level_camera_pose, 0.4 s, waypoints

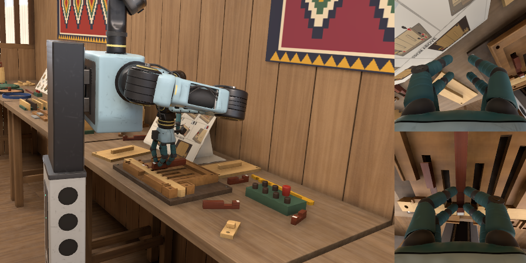R -102 441 1441, -6 100 7, 60 9 -79, 9, tips 19 -12 130, 19 14 130, -19 13 131, -19 -12 130. L -78 379 1712, 0 100 -1, 0 -1 -100, 26, tips 19 21 131, 19 -21 131, -19 -20 131, -19 20 131. Base. Camera 1313, 1 22 98, 100 -6 0
R475610610494600507560509421009t500500500i500500500m500500500r500500500 L480595678500600499500499400026t500500500i500500500m500500500r500500500 B500500500

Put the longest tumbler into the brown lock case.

R474613611497600503561504421000t500523487i500463474m500462473r500536475 L480595678500600500500500400026i500501500
